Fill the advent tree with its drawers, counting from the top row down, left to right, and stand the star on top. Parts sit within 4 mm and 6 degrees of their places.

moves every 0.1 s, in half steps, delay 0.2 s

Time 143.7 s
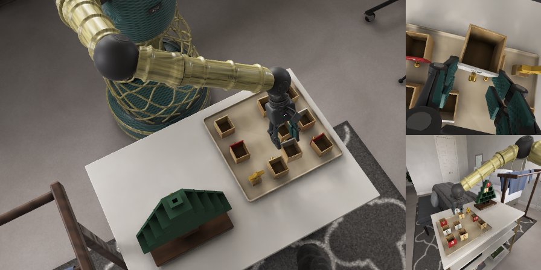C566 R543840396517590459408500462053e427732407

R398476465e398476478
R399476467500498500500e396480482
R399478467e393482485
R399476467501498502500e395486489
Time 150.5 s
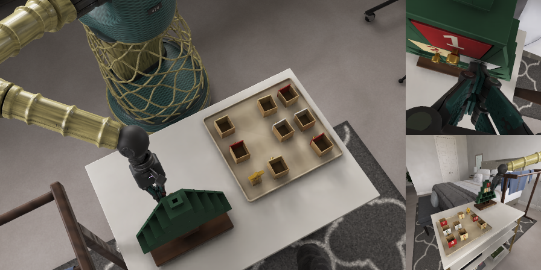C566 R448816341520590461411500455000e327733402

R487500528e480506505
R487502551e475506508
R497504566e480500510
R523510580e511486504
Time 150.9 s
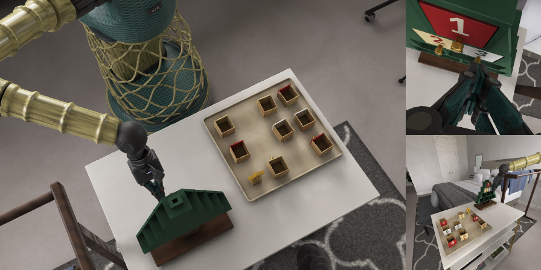C566 R446816345520590461411500455000e325734403

R550518585501498502540e542474495
R567522583501498502540e566468490
R574524580503498501540e578468487
R575522577502498499540e583470488
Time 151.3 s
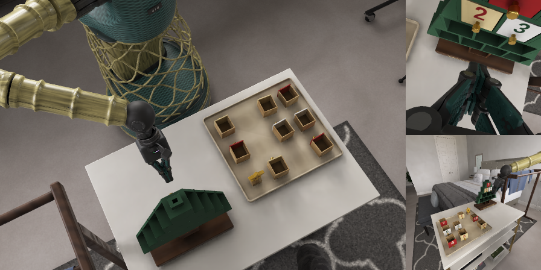C566 R451818360520590460411500454000e327731404

R575522577500498500527e587472491
R575522577e590476492
R575522577502498499500e593478495
R574522575e594480497
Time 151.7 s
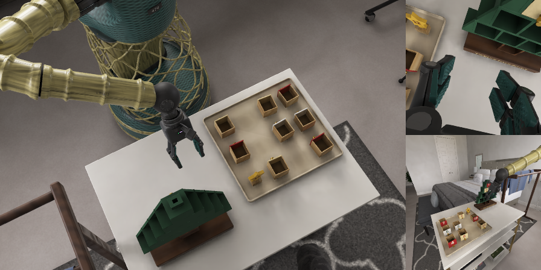C566 R467823377520590461412499453066e345724402

R574522575500498500500e598484499
R575522577e601488502
R574522575500498500500e600492505
R572522576e600494509
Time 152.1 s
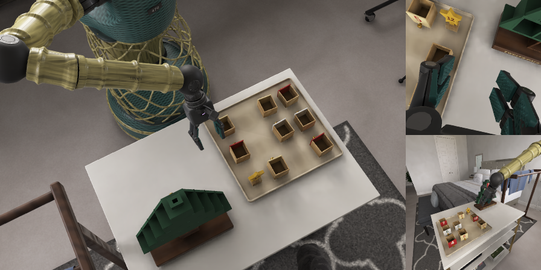C566 R485829396520590461412499452066e367720401

R574522575501498497500e600496514
R575522577e601500515
R575522577502496499500e603504519
R572524576e601508524
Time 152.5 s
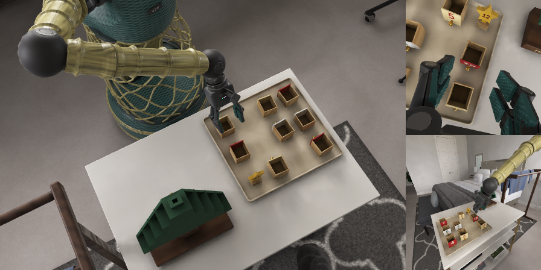C566 R502834412521590461412500452066e390718403

R572522576e598510528
R572522576e599514530
R574520575500498500500e596514533
R575522577e594518537
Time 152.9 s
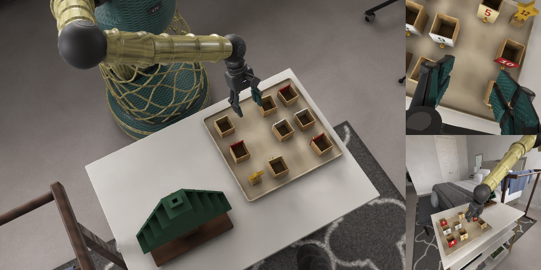C566 R518839429521590462413500450066e413719409

R574522575499498498500e591520540
R572524574e586522540
R568522571e580524541
R560524564502498499500e570524539
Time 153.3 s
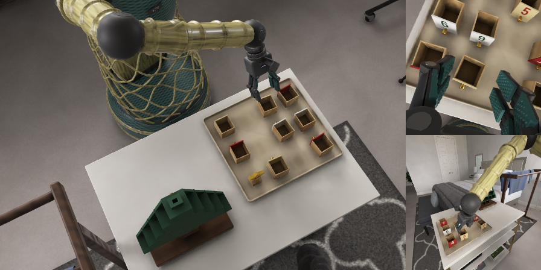C566 R534844446522590462414499450066e434723417

R551522555e559522534
R535522536e543520524
R521522521e529518515
R509512509e513510505
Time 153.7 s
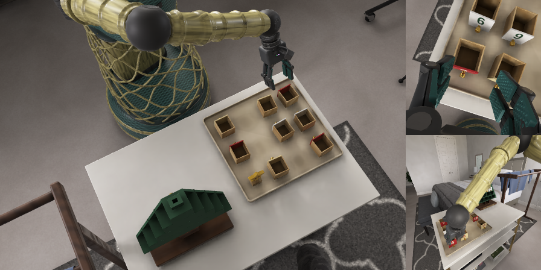C566 R546848458522590462414500449066e450728426

hold
hold
R500500500
hold
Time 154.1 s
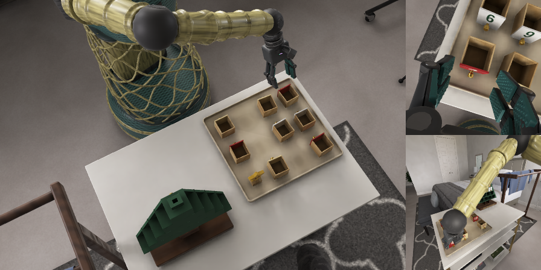C566 R549851461522590462414500449066e454731428

R500500500
hold
R499500498
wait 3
R501514497
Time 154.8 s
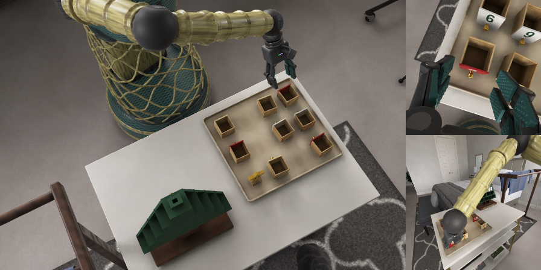C566 R549851461522590463414500449066e454731428

R504528494500502500500
R505538496
R504542498e517530498
R502540499e514528497
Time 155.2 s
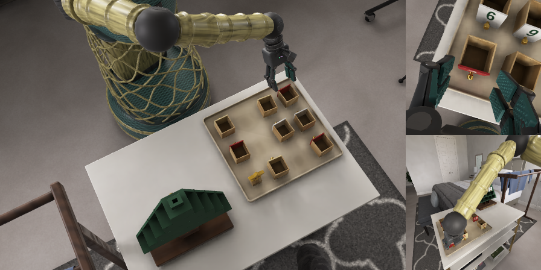C566 R549855459522590462414500450066e455732428

R499532498e513522500
R500516500
hold
hold
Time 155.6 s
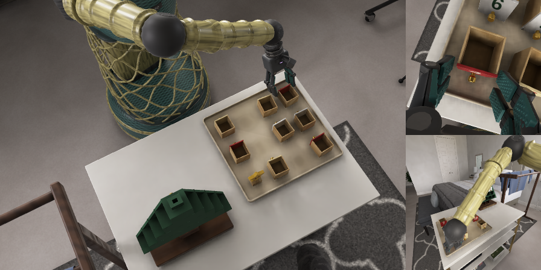C566 R549863459522590462413500450066e459738427

R500500500500500500483
hold
hold
hold
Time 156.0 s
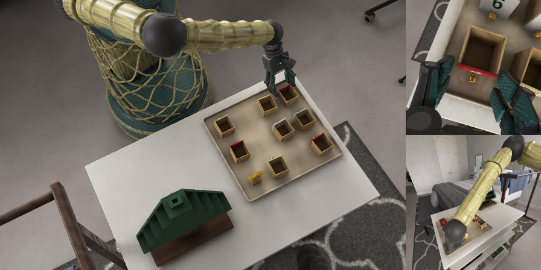C566 R550863459522590462414500450066e459738427

hold
R500498500500500500495
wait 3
R500486500
R498466501
R494438496e472462498
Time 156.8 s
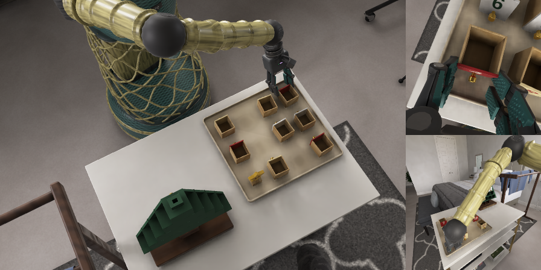C566 R550863459522590462414500450053e459738427

R485418487e457454490
R466420467e438450477
R446434448500502500500e423454466
R430458434e415466459
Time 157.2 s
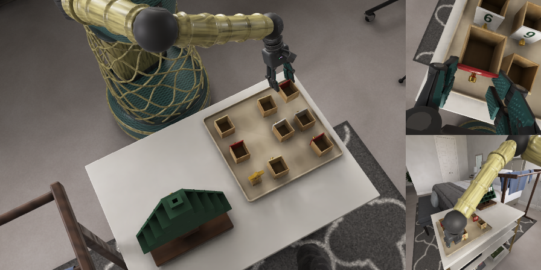C566 R548851458522590462414500450053e453730427

R425476428e414476455
R424486426e415484457
R424486426498502501500e412484461
R422488427498504501500e410488461
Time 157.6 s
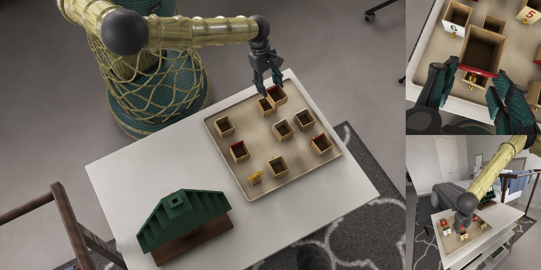C566 R534841445522590462413501450053e434722418

R422486427e407490465
R423486424e404492467
R421488425501502502500e401494470
R421488425e401496475
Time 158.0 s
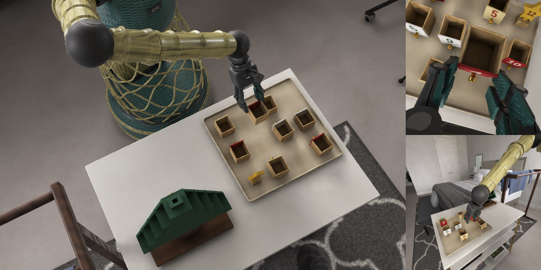C566 R517838428522590461413500452053e414720409

R422486427e401500479
R423486428498502501500e399504480
R422486427498504501500e399506485
R424486426e397508490
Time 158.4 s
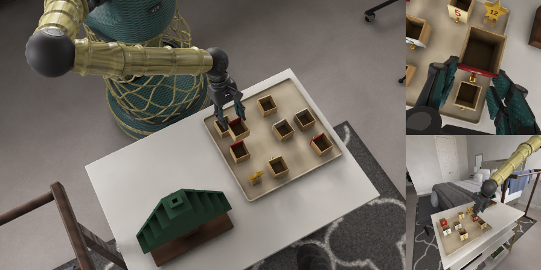C566 R500835412521590462412500452053e391719403

R424486426e396512493
R422486427e398514496
R422486427500502500500e400516500
R427488427e405520502
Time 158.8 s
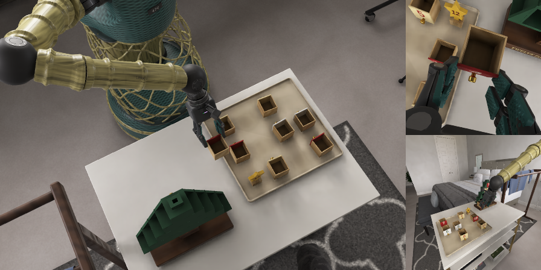C566 R483832396521590461412500453053e368721400

R432486429498502501500e415522504
R445488429e433522504
R460490431498502501500e451518504
R481494443e478512500
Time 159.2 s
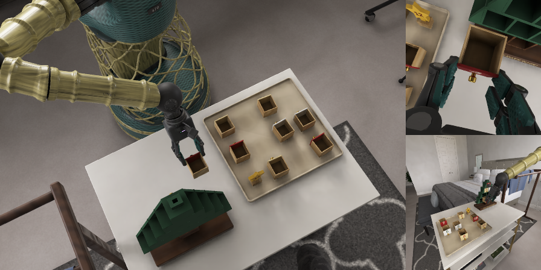C566 R466830380520590461411501454053e347726400

R499498461
R507498477
R507498488
R505498493
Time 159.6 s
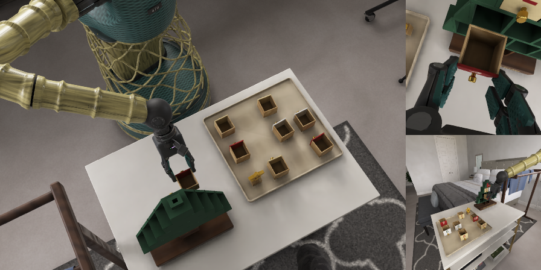C566 R461828368520590461411500455053e340729400

R504500494
R503500496
hold
hold
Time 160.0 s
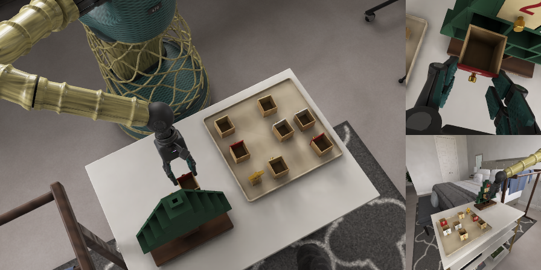C566 R462828364520590461411500455053e341729400

hold
R501498502
R503498501
hold
R501498502
hold
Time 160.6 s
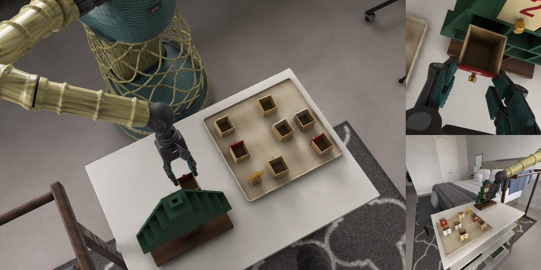C566 R462828364520590461411500455053e342729400

hold
R504500494
R505502488502498499500
R505502488
R505500488
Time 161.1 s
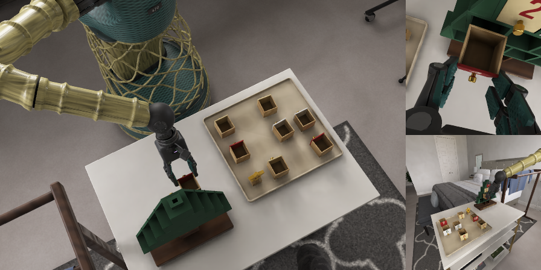C566 R463828364520590461411500455053e342729400

R509498487
R511498481
R514500473e516508492
R517502467e520508490
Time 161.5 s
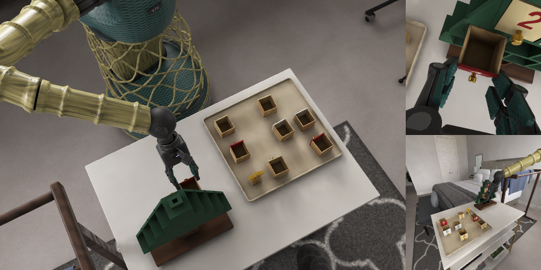C566 R464828360520590462411501454053e343729399

R517502467e521506492
R515498475e517506494
R507498488
hold
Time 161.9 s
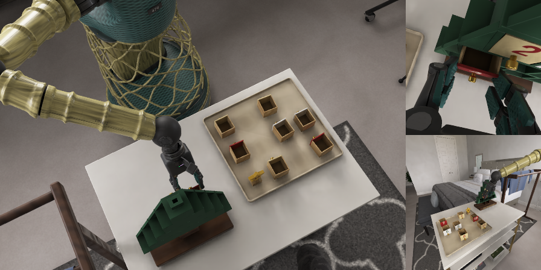C566 R468829353520590462411501454053e347730397

hold
hold
R500498500500500500510
R500500500500500500509
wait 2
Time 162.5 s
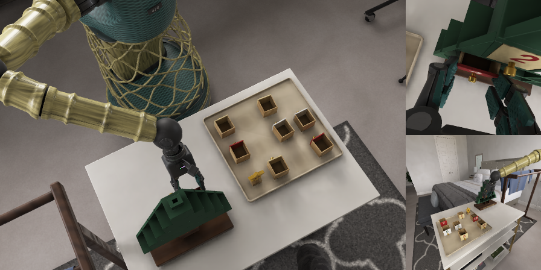C566 R468829352520590462411501454053e348731397

hold
hold
hold
hold
R500498504
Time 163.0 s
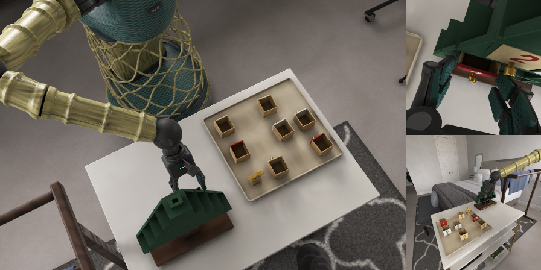C566 R468829352521590462411501454062e348731397

R493498517
R487500528
R490500525
R496500511
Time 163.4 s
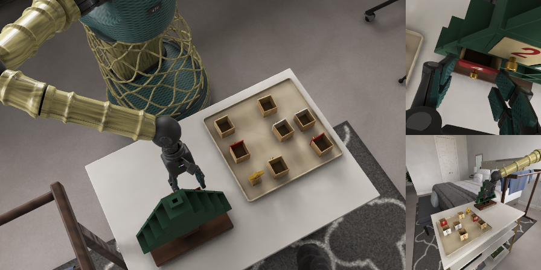C566 R467829355521590461411501454062e347731397

R499500503
R499500503501500502460
R501500502501500502460
R503500501500500500460
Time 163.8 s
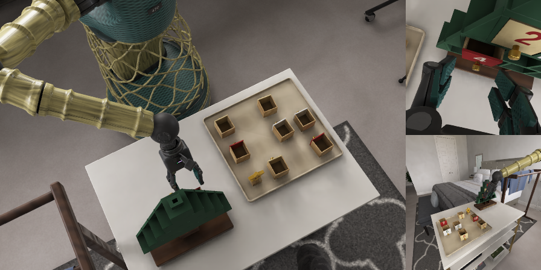C566 R466829357520590462411501454062e346730398

R501500502500500500460
R498498501500500500480
hold
R502500499
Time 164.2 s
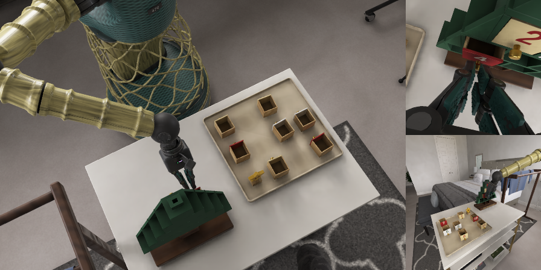C566 R466829357520590462411500454000e346730398

R505500496
R506500490
R510500484498502501500
R510500480
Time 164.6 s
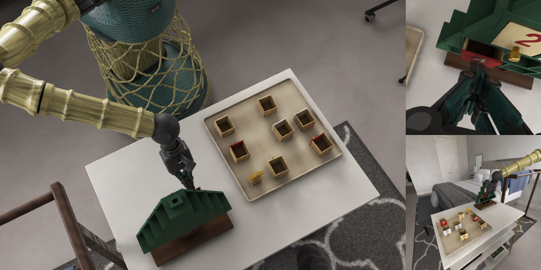C566 R467829356520590462411500454000e346730398

R509500482e506508495
R507500488
R505500491499500498500
hold
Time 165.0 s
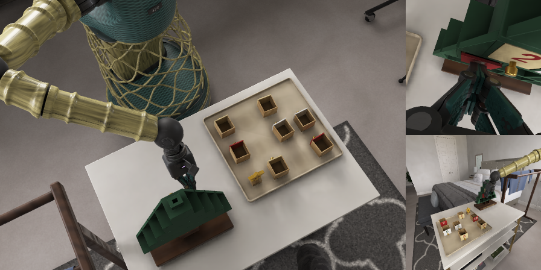C566 R468829352519590461411500455000e349730397

hold
R495498513
R489498528
R488500544
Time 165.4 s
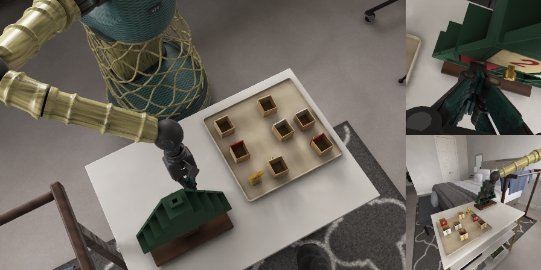C566 R469829352520590461411500455000e349731397

R496504555
R527512556501502502500e532490498
R562520554501502502540e572490492
R585526547500502500540e598490490
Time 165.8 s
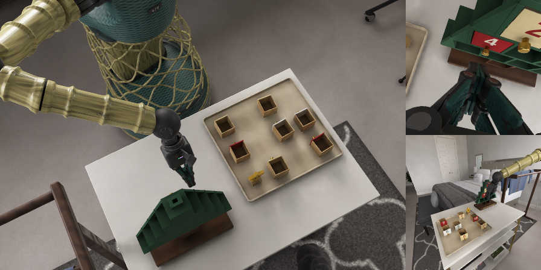C566 R467830361520590461411500455000e347729398

R594524543500502500540e606494493
R595524540500502500540e607498495
R594524539500502500529e606504498
R594524539e603506501
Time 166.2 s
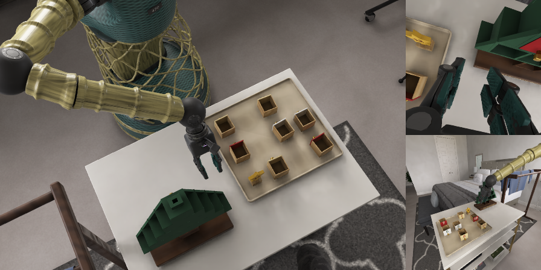C566 R483834370519590460410500457037e366727397

R594524539e602510504
R594524539501500497500e599512507
R594524539501502497500e597514513
R594526537e596520515
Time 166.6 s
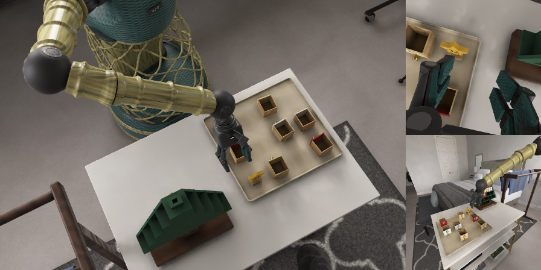C566 R507840380518590460409499458066e390728397

R591524536e592524515
R580524532e580524514
R567524528e567524514
R545522518
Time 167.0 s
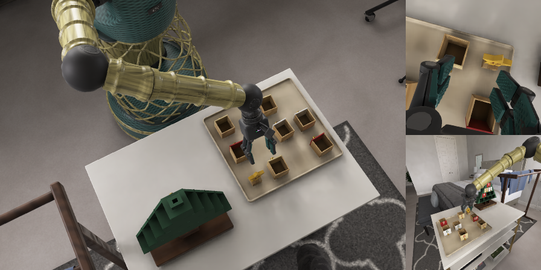C566 R527846388518590460409500459066e411732400

R525520510
R511510504
R503504501
hold
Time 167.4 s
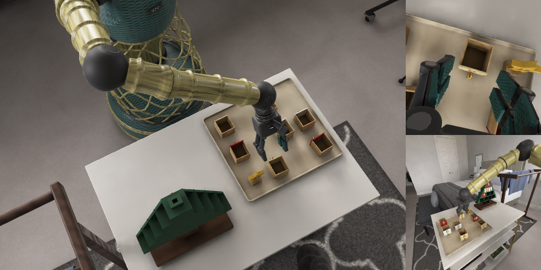C566 R536851391518590460409500459066e423737403

hold
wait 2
R502512499500502500500
R503528496
R503540496
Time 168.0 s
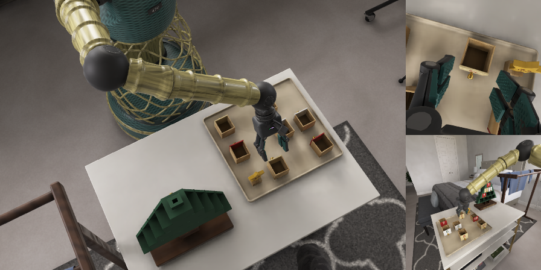C566 R536851391519590460409501459066e423737403

R502544499e515526495
R500538500e513526494
R500530500e509520496
R500516500e506510499
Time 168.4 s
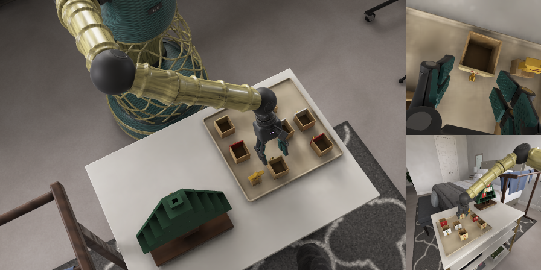C566 R536860391518590460409500459066e426741402

Re504504500
hold
R500500500500500500483
hold
hold
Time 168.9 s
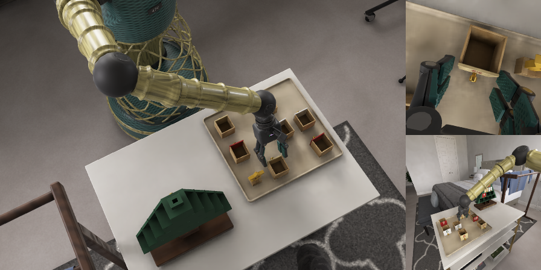C566 R536863390518590460409500459066e428744402

hold
hold
R500498500500500500495
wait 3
R500486500
R500468500
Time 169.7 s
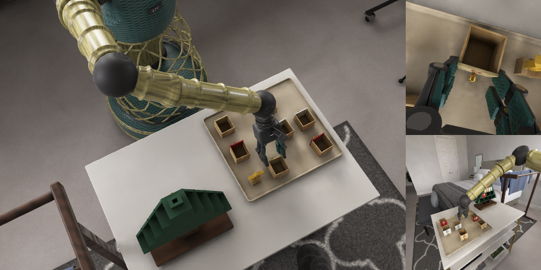C566 R536863390518590460409500459053e428744402

R498440501e482470504
R492418502e469458504
R480404501e458450505
R469402500e447446506
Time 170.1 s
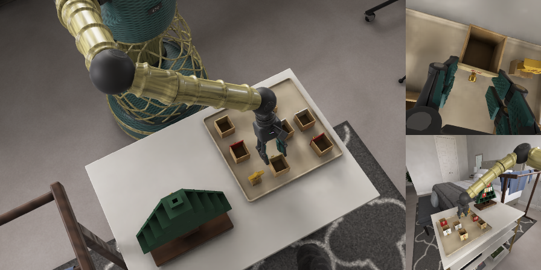C566 R536856390518590460409500459053e425740402

R450412498e435448503
R432424497e421452498
R416442496e411460495
R404462495e405470493
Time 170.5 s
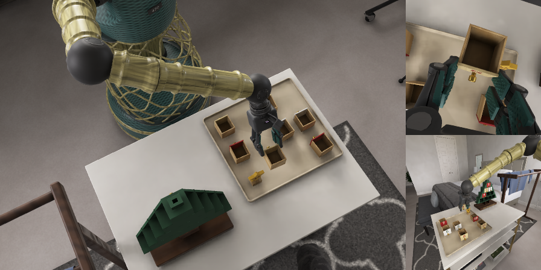C566 R531838390518590460409501459053e413728403

R398480496499500503500e401480493
R395492495499498503500e401488493
R394500496501498502500e398494492
R394502496e397498494
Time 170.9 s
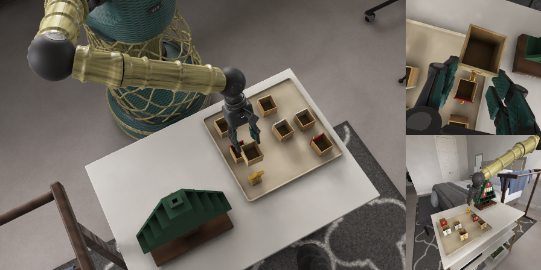C566 R509826389519590460409500459053e392721402

R394504496501498502500e396502497
R395504495e394508501
R395504493e390512502
R393506494e387518506
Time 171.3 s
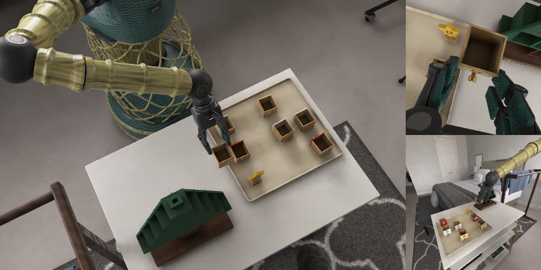C566 R486826389519590460410500457053e369720401

R394504496500498500500e384522512
R394504496e381530516
R395502493499498503500e380538518
R402504485e385546520
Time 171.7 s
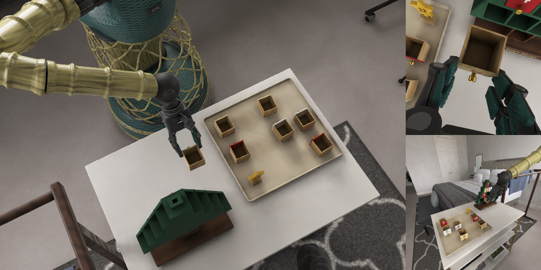C566 R463827387520590461410501456053e344724402

R422504467
R449502445
R486502429
R514502424e516504488
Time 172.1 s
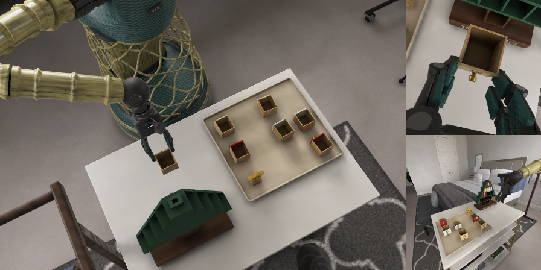C566 R443828384520590461411500455053e319733406

R531500427
R534498432
R527498447
R518498464
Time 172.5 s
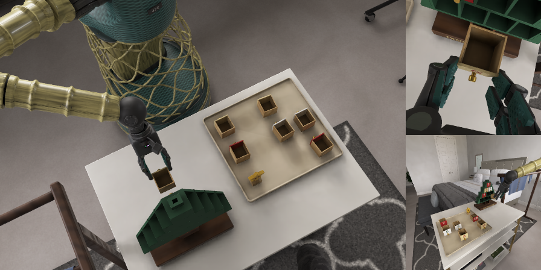C566 R443828368519590461411500455053e321735405

R512498479
R507500488
R507500492
R506498495
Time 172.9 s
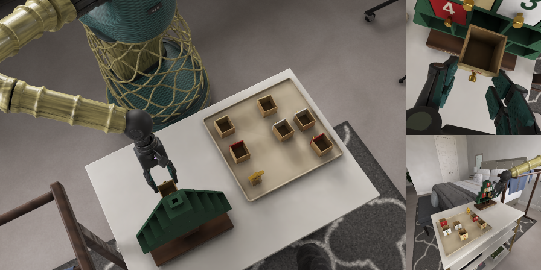C566 R447828359519590461411500455053e326733403

Re498508496
R500498500
hold
hold
